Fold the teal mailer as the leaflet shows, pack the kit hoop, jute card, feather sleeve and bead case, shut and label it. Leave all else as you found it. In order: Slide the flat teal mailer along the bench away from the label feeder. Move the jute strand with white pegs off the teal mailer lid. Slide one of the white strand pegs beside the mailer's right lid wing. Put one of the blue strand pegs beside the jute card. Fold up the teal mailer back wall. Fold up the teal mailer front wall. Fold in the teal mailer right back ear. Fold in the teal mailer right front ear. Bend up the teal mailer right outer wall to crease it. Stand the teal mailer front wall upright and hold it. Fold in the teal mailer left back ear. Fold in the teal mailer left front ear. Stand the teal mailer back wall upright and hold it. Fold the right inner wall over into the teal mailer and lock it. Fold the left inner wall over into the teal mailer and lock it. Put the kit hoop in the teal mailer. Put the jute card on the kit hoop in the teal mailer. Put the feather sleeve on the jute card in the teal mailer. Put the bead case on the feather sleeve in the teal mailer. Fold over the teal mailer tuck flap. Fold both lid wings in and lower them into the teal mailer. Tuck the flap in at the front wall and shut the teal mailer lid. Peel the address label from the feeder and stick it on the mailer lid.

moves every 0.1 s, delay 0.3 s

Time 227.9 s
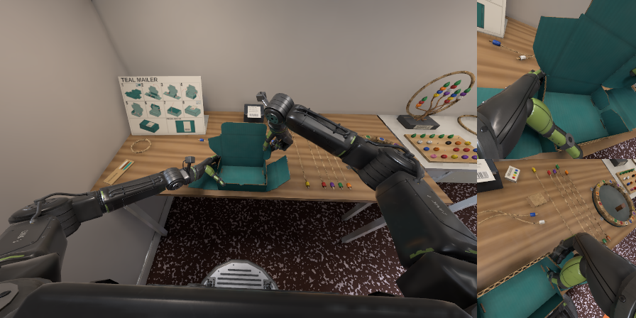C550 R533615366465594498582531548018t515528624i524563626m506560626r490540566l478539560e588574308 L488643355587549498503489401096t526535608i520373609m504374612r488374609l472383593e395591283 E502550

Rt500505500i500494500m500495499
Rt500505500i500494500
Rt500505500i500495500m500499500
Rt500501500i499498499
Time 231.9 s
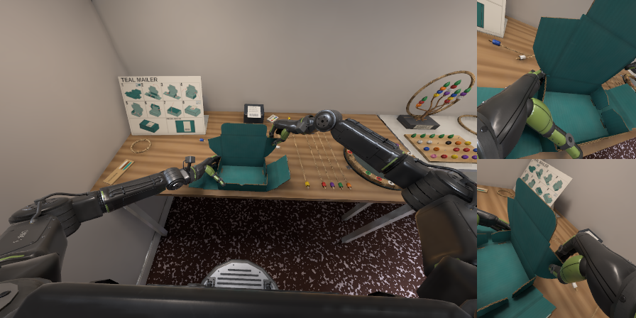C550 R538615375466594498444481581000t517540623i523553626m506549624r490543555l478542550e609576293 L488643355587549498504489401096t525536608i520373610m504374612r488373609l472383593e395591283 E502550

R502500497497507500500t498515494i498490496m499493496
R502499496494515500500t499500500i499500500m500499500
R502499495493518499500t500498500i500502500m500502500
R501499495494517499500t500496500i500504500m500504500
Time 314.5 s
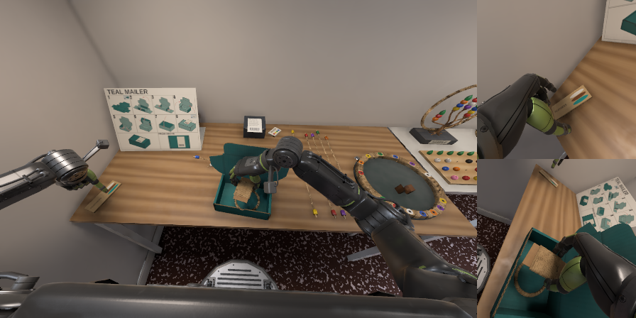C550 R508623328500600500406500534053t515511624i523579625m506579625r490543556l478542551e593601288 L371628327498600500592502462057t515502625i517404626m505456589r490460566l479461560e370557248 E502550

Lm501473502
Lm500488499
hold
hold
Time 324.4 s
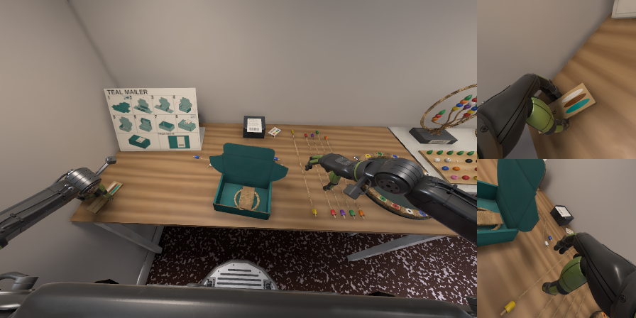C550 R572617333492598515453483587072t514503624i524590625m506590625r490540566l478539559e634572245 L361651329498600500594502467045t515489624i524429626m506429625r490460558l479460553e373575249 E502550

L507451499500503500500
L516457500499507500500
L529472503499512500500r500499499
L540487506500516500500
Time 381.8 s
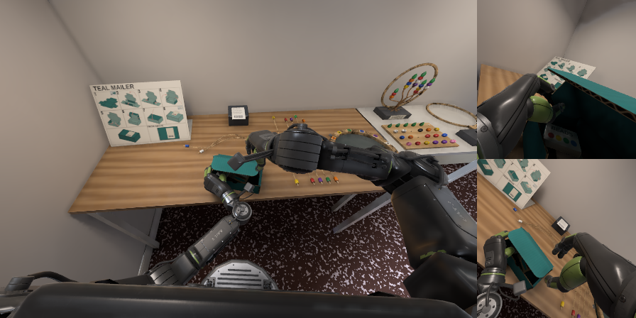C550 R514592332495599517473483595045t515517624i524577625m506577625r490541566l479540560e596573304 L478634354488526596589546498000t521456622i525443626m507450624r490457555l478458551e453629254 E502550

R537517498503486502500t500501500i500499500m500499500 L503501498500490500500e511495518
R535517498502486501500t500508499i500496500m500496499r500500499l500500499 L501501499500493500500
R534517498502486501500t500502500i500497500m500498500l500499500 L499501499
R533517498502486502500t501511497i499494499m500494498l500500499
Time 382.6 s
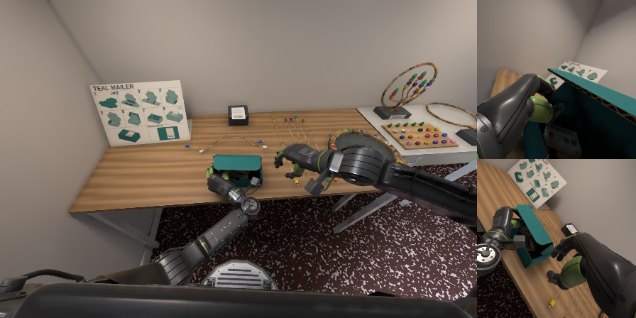C550 R541605331485597519442476578024t516528623i523568625m506568624r490540565l479539559e628569269 L478634353473526593588546512000t521456622i525443626m507450624r490457555l478458551e458627262 E502550

R498499500
hold
Lt495487494i498510497m499509495
Lt499499500i500501500m500501500
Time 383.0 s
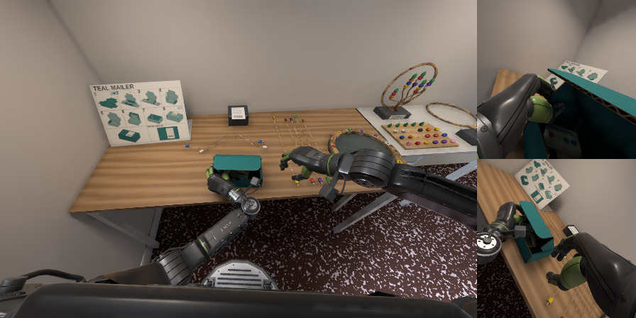C550 R544607331484597520439474575031t515524624i524570625m506570625r490540566l479539560e631566262 L478634353473526593588546512000t521456622i525443626m506450624r490457555l478458551e458627262 E502550

Lt500502500i500498500m500498500
Lt499504500i500496500m501496500
Lt497510501i500492499m500488500r500501502l500501501
Lt495516501i499488499m501484500r500502505l500502504
L498501500t495512501i499492498m500488500r500502509l501503504
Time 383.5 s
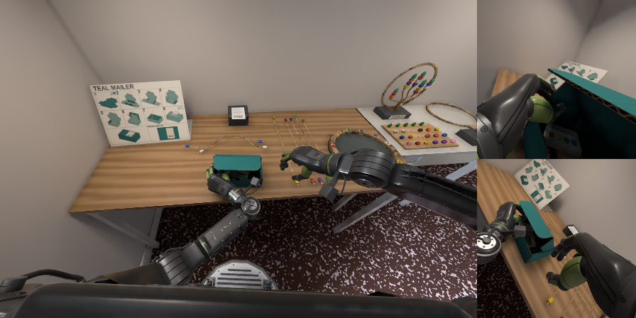C550 R545607331484597520439474575031t515524624i524570625m506570625r490540566l479539560e631566262 L478634353473526593588546512000t522458623i525441627m505448625r490457555l478458551e458627262 E502550

Lt496507501i499497499l501501505
Li499502500r500500503
Lr500500502l500500503
Lr500500502l500501502
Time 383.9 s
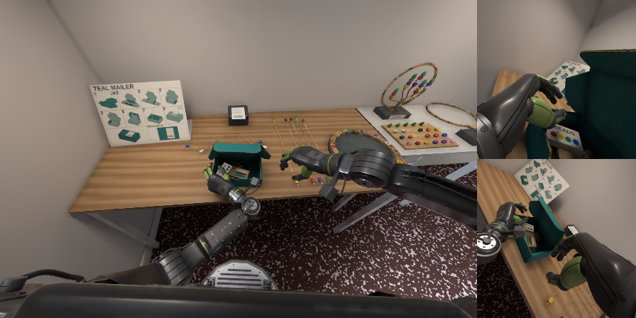C550 R545607331484597520439474575031t515524624i524570625m506570625r490540566l479539560e631566262 L478635353473527592588547512026t517472624i524430625m506433625r490459562l478461555e458627262 E502550

Lt499500500i500501500l500500502
L498498494t499503500i500498500m501497501r500501502e495501500
L495496484e488503494
L494494476e486504487
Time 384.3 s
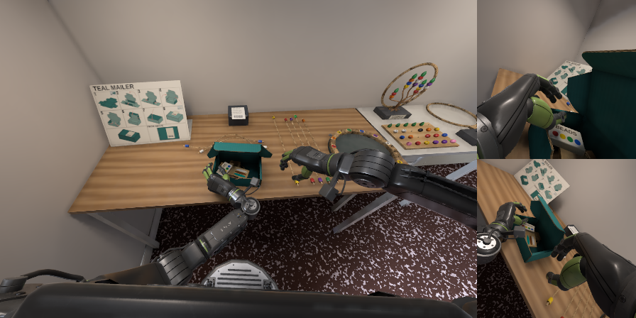C550 R545607331484597520439474575031t515524624i524570625m506570625r490540566l479539560e631566262 L478635353473526593588547512026t516473624i523432625m506433625r490459565l478461558e458627262 E502550

L493493473
L492492475499502499500
L489490477496505496500
L487488482493508494500
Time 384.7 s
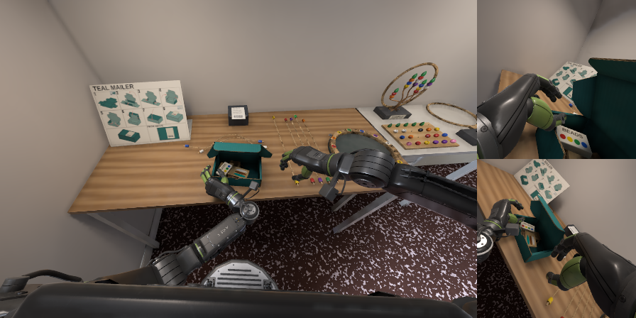C550 R545607331484597520439474575031t515524624i524570625m506570625r490540566l479539560e631566262 L476633346473527593588546512031t515476624i523430625m507430626r490460567l478461559e452628257 E502550

L485489489491511492500
L485490495490513491500
L485490497490513491500
L486490498489513491500
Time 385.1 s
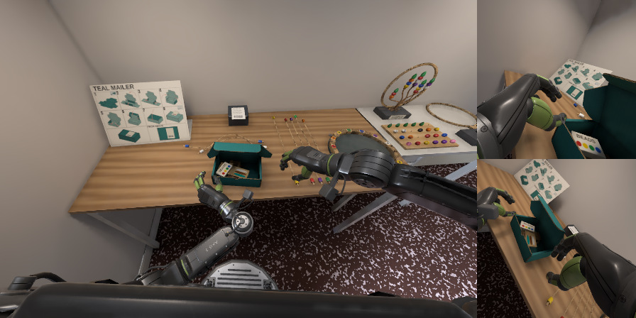C550 R545607331484597520439474575031t515524624i524570625m506570625r490540566l479539560e631566262 L473630338481533592591542504031t515476624i523430625m507430626r490460567l478461559e445630250 E502550

L486490498489512490500
L486490497490513491500
L486491497491514493500e464489499
L486492498492516495500
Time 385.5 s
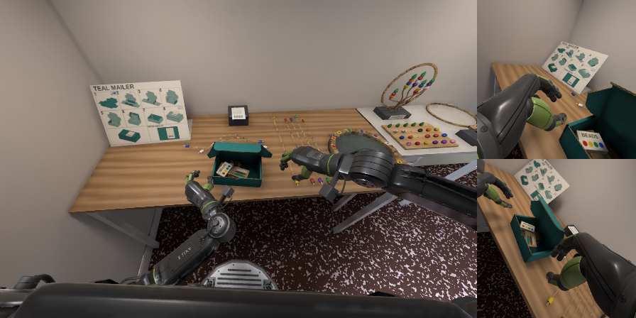C550 R545607331484597520439474575031t515524624i524570625m506570625r490540566l479539560e631566262 L467626337507551586594526478031t515476624i523430625m507430626r490460567l478461559e429628243 E502550

L488493500493517499500
L492496500496518502500
L495498500499518505500
L496499500501517507500
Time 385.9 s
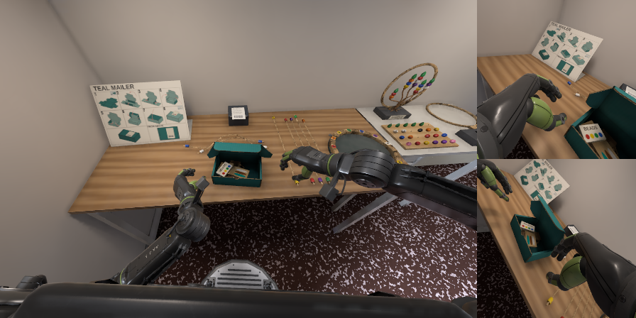C550 R545607331484597520439474575031t515524624i524570625m506570625r490540566l479539560e632566262 L462623336530559575588513455031t515476624i523430625m507430626r490460567l478461559e413622243 E502550

L496499501502517508500
L496499501502517508500e465470506
L496499501501518507500e466468507
L496499502501518507500e470468506
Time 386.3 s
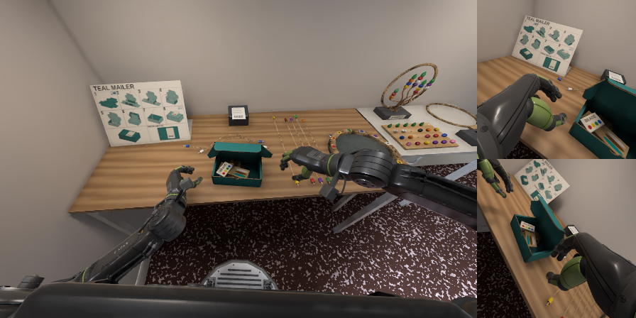C550 R545607331484597520439474575031t515524624i524570625m506570625r490540566l479539560e632566262 L461622336543564564573518434031t515476624i523430625m507430626r490460567l478461559e398612243 E502550

L497499502502517508500e474468506
L497498502502517508500
L497499501502517507500
L497499501502517507500
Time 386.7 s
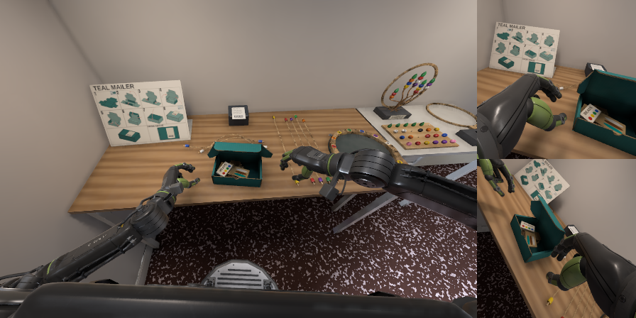C550 R545607331484597520439474575031t515524624i524570625m506570625r490540566l479539560e632566262 L460622336551568553550527418031t515476624i523430625m507430626r490460567l478461559e385598246 E502550

L498498501502518508500
L497498502502518508500
L498498501501517508500
L498498501501517508500
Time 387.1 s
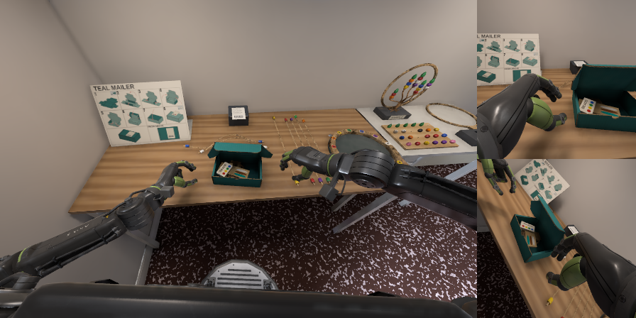C550 R545607331484597520439474575031t515524624i524570625m506570625r490540566l479539560e632566262 L459623337555572541524533409031t515476624i523430625m507430626r490460567l478461559e378586249 E502550

L498498502502517507500
L498499502502517507500
L498499501502515506500
L498498501501513506500
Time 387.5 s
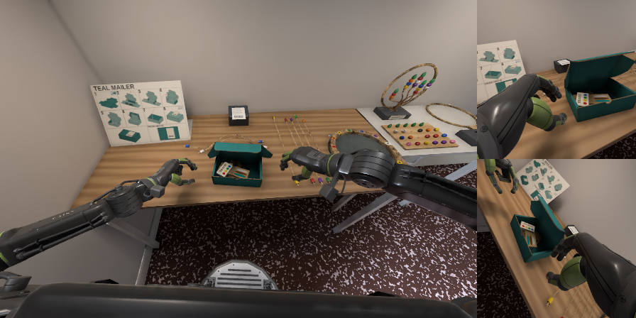C550 R545607331484597520439474575031t515524624i524570625m506570625r490540566l479539560e632566262 L458623337556578528495536407031t515476624i523430625m507430626r490460567l478461559e374575254 E502550

L499498500501511505500
L499498500501509504500
L500499499501507503500
L500499499501507503500
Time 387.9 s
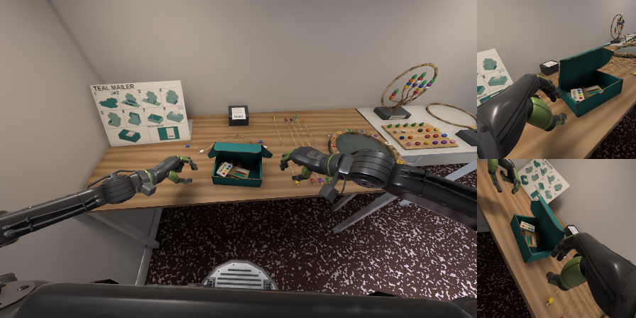C550 R545607331484597520439474575031t515524624i524570625m506570625r490540566l479539560e632566262 L458623338553583518472537411031t515476624i523430625m507430626r490460567l478461559e373566259 E502550

L500499499500507503500
L501498500501507503500
L500499501501507503500
L500500500500508504500
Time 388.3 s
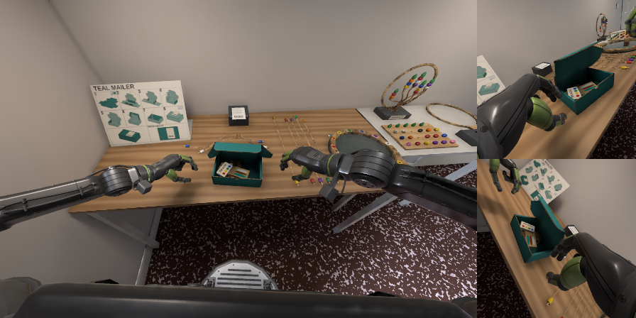C550 R545607331484597520439474575031t515524624i524570625m506570625r490540566l479539560e632566262 L457623338551585513461536416031t515476624i523430625m507430626r490460567l478461559e373559265 E502550

L499499500501508504500e507475517
L499499500501506503500
L499500498500504502500
hold
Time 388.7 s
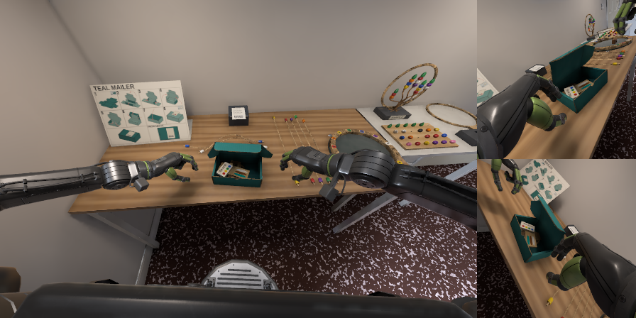C550 R545607331484597520439474575031t515524624i524570625m506570625r490540566l479539560e632566262 L457622338548587508450535421031t515476624i523430625m507430626r490460567l478461559e375548272 E502550

L500499499
hold
R497502501501500502500t500504500i500496500m500495500
R487509507503500509500
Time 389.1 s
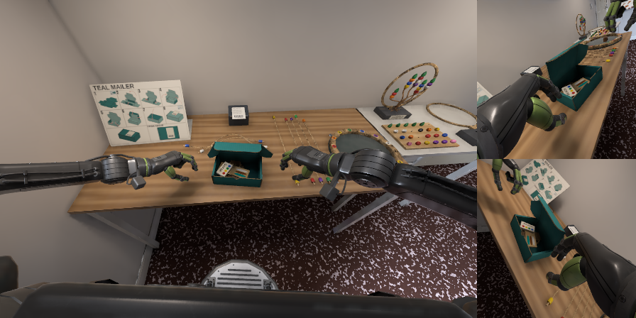C550 R545607331484597520439474575031t515524624i524570625m506570625r490540566l479539560e632566262 L457622338547588506445534424031t515476624i523430625m507430626r490460567l478461559e376545274 E502550

R478515512504500515500t500504500i500496500m500495500
R473518514505499518500t500503500i500496500m500495500
R473518514505499518500t500503500i500496500m500495500
R474519514505500518500t500503500i500496500m500495500
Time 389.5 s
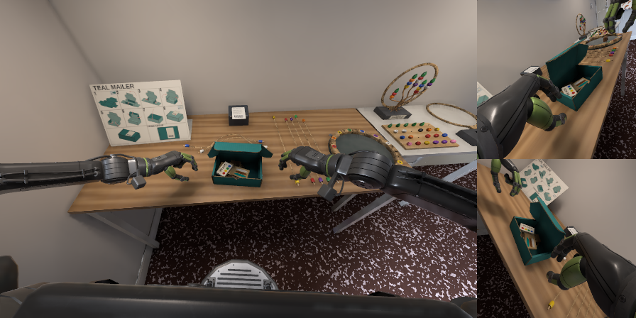C550 R542608333479595522440470574025t515526624i524567625m506567625r490540566l479539560e631568263 L457622338547588506445534424031t515476624i523430625m507430626r490460567l478461559e376545274 E502550

R474519514506500518500t500503500i500496500m500495500
R473519514506500518500t500503500i500496500m500495500
R473519515504501517500t500503500i500496500m500495500
R472520517501505513500t500498500i500496500m500495500
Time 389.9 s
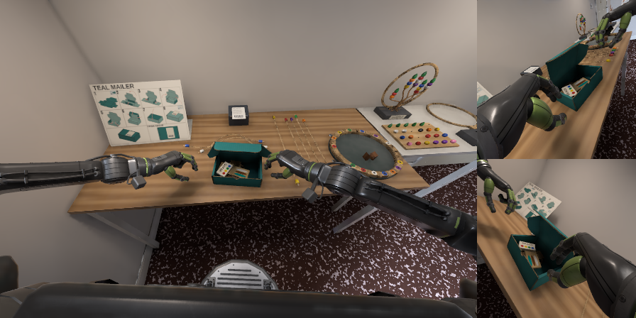C550 R529617340452583528452448571016t515530624i524562625m506560625r490540566l479539560e624586265 L457622338547588506445534424031t515476624i523430625m507430626r490460567l478461559e376545274 E502550

R472519519498509508500i500496500m500495500
R477516517495513501500i500495500m500496500
R483511515492515496500i500495500
R487508514490515494500i500495500
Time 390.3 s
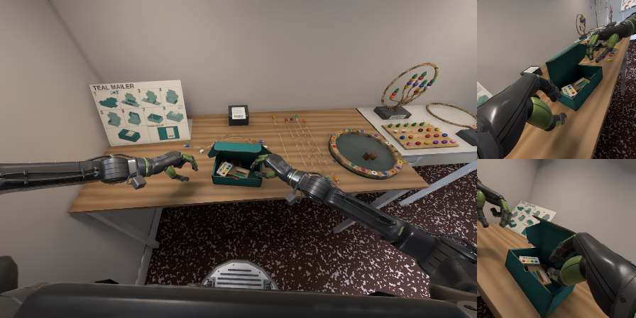C550 R516626347436570533468437570009t515532624i524557625m506554625r490540566l479539560e608606264 L457622338547588506445534424031t515476624i523430625m507430626r490460567l478461559e376545274 E502550

R488507514490514493500t500507499i499498499m500497499r500500499l500500499
R487508514489514493500t500502500i500501500m500499500
R486509513489510494500t500505500i500499500
R485510510489501498500t500503501
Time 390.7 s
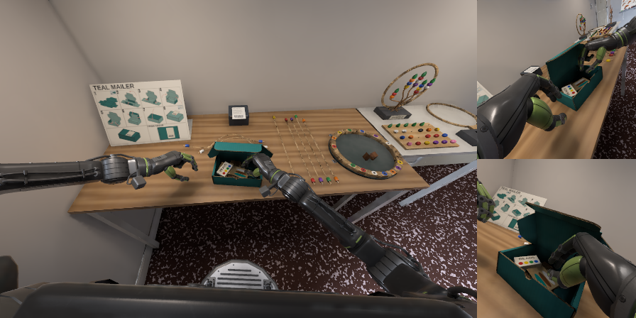C550 R509631354447577536480448583006t515530624i524552626m506551625r490540566l479539560e590619264 L457622338547588506445534424031t515476624i523430625m507430626r490460567l478461559e377545274 E502550

R485511506489493502500t500504500r500500501
R488511504489488505500t500505500
R491510502491488505500t500505500
R496510501495492503500t500505500
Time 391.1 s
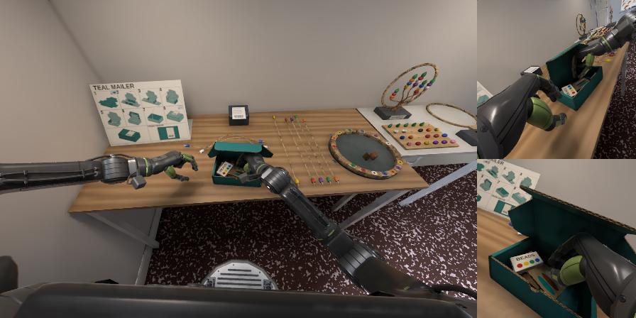C550 R502637359455585526485464592000t515535624i524551625m506550625r490540566l479539559e581619271 L457622338547588506445534424031t515476624i523430625m507430626r490460567l478461559e377545274 E502550

R499509499t500505500
R501504499500499501500t501510496i499495498m500496497r500500499
Rt502520491i497490496m499491495r500500497l500500497
Rt501511496i498494498m500495498l501501497
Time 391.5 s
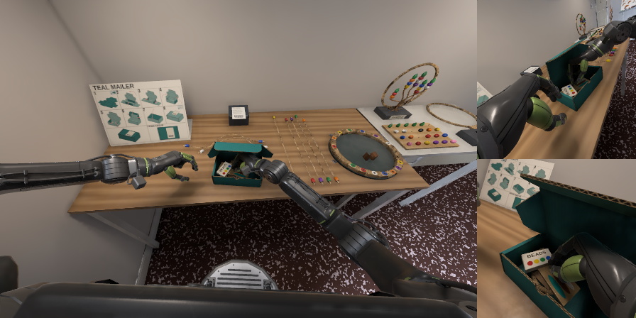C550 R498642359448585510474472592000t515540625i524551625m506550625r490540566l479539559e584614278 L457622338547588506445534424031t515476624i523430625m507430626r490460567l478461559e377545274 E502550

R501501499t500501500i499498500m500499500r500500497
Rt500501500r500500497l501501498
Rt500502499i500498499l500500498
R503501499r499500497
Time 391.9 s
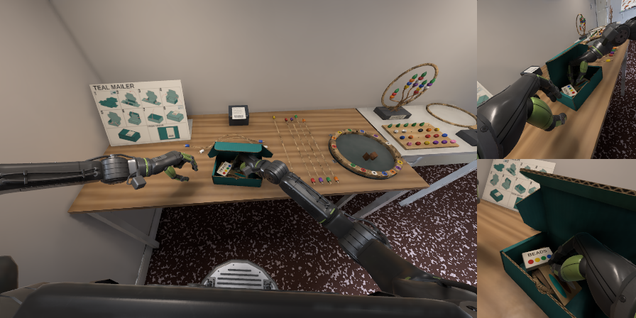C550 R498642360447584510473472592000t515543624i523550625m506549624r491540564l479540557e584614278 L457622338547588506445534424031t515476624i523430625m507430626r490460567l478461559e377545274 E502550

R507501499r499501498
R510501499
R511501499r500501500
R511501499t500503499
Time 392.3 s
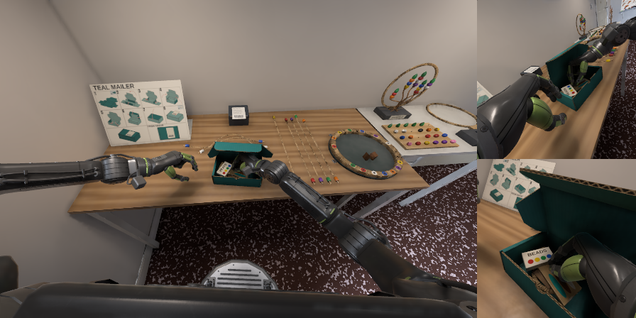C550 R499642360447584510473472592000t515541624i524550625m506549624r490540561l479540555e585614278 L457622338547588506445534424031t515476624i523430625m507430626r490460567l478461559e377545274 E502550

R511501500
R508501500
hold
hold
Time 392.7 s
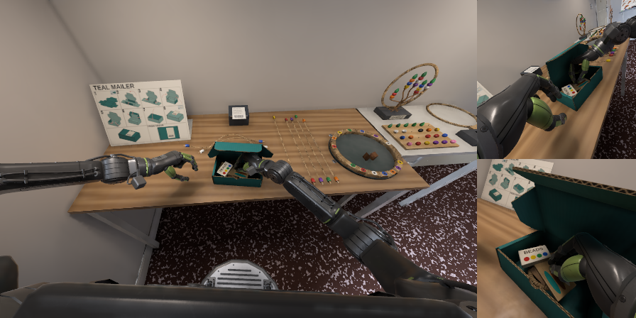C550 R502642360447584510473472592000t515541624i524550625m506550625r490541560l479540554e587613277 L457622338547588506445534424031t515476624i523430625m507430626r490460567l478461559e377545274 E502550

hold
hold
hold
hold
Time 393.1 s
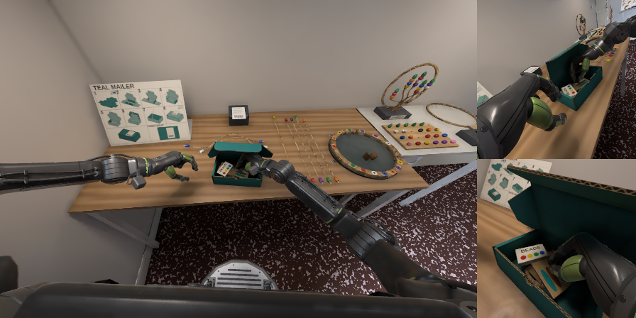C550 R504642360447584510473472592000t515541624i524550625m506549625r490541560l479540554e588613277 L457622338547588506445534424031t515476624i523430625m507430626r490460567l478461559e377545274 E502550

hold
hold
hold
hold
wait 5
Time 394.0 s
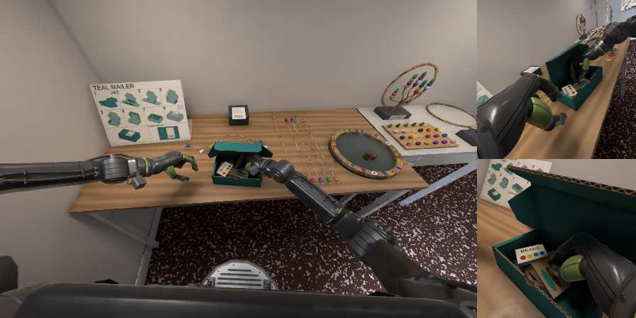C550 R504642360447584510474472592000t515541624i524550625m506549625r490541560l479540554e588613277 L457622338547588506445534424031t515476624i523430625m507430626r490460567l478461559e377545274 E502550

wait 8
R500498496499503498500
R499495495498507496500t500494501i501507502m500508502r500500502l500500502
R498494497498510494500t500479502i501522502m501522502r500499503l500500503
R497496499497513492500t500470501i501533500m501533501r500498504l500500503
R497498500497514491500t500473499i499524499m500524499r500499503
R497498500497515491500t500484499i499517498m499516499r500500502l500500502
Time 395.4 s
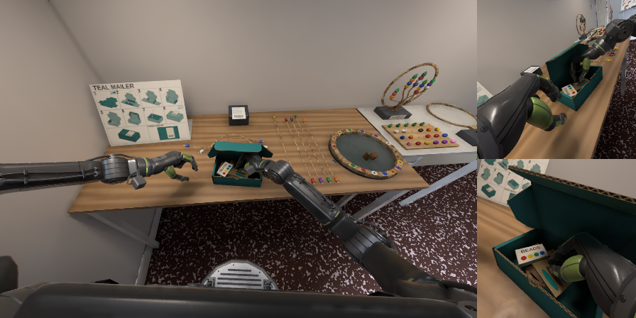C550 R503641359452587512480476595007t515535625i525557627m506558626r490541562l478540556e584615275 L457622338547588506445534424031t515476624i523430625m507430626r490460567l478461559e377545274 E502550

R497499500497515491500i499507499m499507499r500500502
R497499500496514491500m500505500r500500501
R497499500496514491500l501499501
R497498500497514491500m500501500
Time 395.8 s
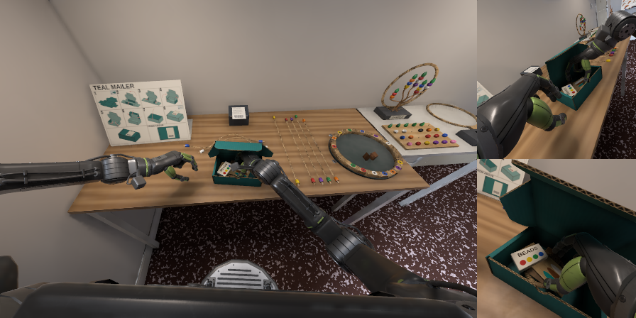C550 R502641360467593517498482598060t515509625i524584626m506584626r490540565l478540559e573619275 L457622338547588506445534424031t515476624i523430625m507430626r490460567l478461559e377545274 E502550

R497499500497514491500
R497499500496514491500
R496499500496514491500e474491513
R496500500497513492500e479488515
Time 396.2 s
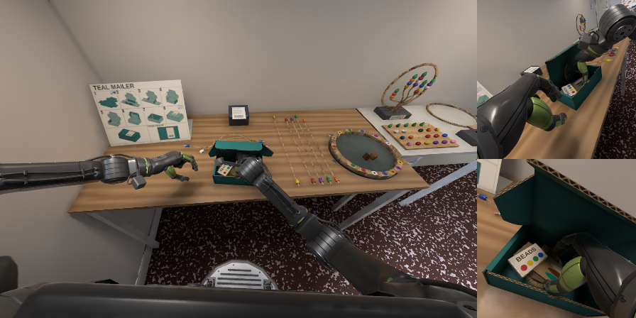C550 R501641360482597517514486598063t515508625i524586625m506586626r490540566l479539560e564619277 L457622338547588506445534424031t515476624i523430625m507430626r490460567l478461559e377545274 E502550

R499499500498508495500
R501499499499503498500
R501499499
hold
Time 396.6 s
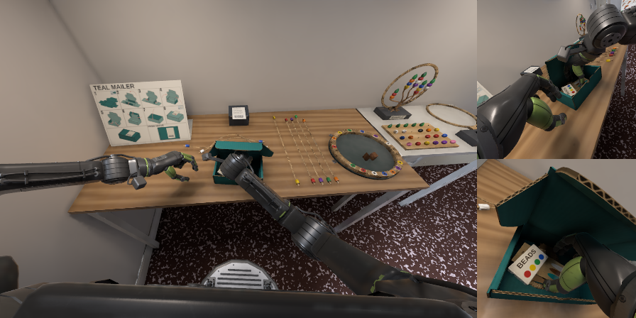C550 R500642360497599514532488594063t515508625i524586625m506586626r490540566l479539560e553616283 L457622338547588506445534424031t515476624i523430625m507430626r490460567l478461559e377545274 E502550

hold
hold
R500503499498500500500e500497504
R500506499496500500500e501495507
R501508499495500500500e501494508
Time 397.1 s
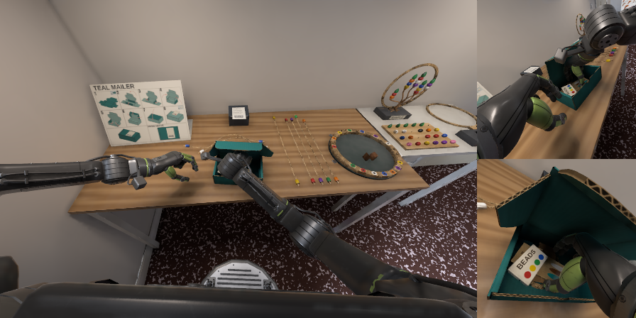C550 R500642360497599513532488594063t515508625i524586625m506586626r490540566l479539560e552615283 L457622338547588506445534424031t515476624i523430625m507430626r490460567l478461559e377545274 E502550

R501507500495500500500e500494508
R501504499496500500500
hold
hold
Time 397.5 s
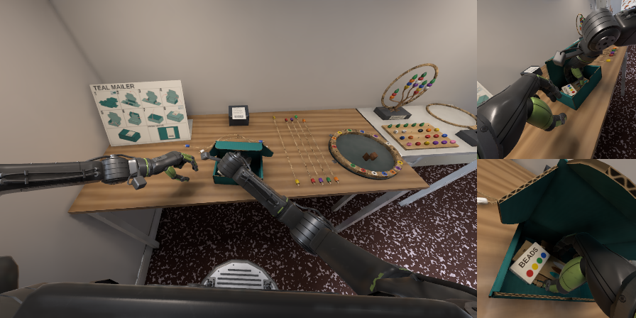C550 R500645360498600507532494594063t515508625i524586625m506586626r490540566l479539560e553613286 L457622338547588506445534424031t515476624i523430625m507430626r490460567l478461559e377545274 E502550

R501501499m500499500
Rt500504500i500495500m500495500
hold
R501502500t500504500i500495500m500495500e502497504
Rt500504500i500495500m500495500e503497505
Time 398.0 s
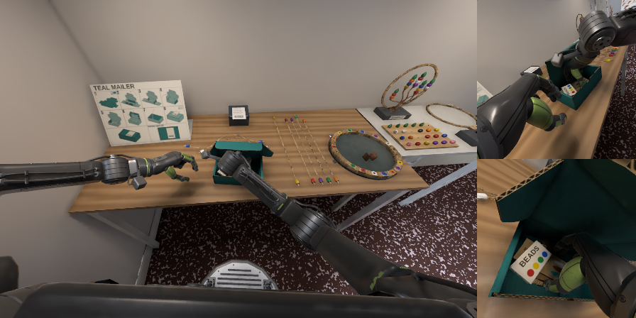C550 R500645360498600505532496595061t515509625i524585625m506586625r490540566l479539560e553613287 L457622338547588506445534424031t515476624i523430625m507430626r490460567l478461559e377545274 E502550

Ri500495500m500495501
Rt500504500i500495500m500496501
Rt500504500i500495500m500496501
Rt500499500i500499500m500495501
